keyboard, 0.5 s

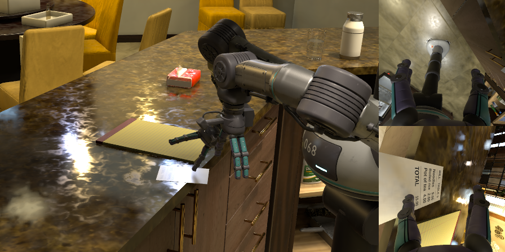R 17 626 1450, -76 63 -17, -61 -78 -13, 83, tips 0 -48 97, 8 50 97, -8 48 98. L 93 460 1038, 0 100 0, -38 0 93, 83, tips 0 50 96, 8 -49 97, -8 -49 97. Camera 681, 2 35 93, 100 -5 0

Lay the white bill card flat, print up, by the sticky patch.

R> d31 f1 s3 k1 q1 j5 x21 thumb 0 14 0 index 0 -16 0 middle 0 -14 0
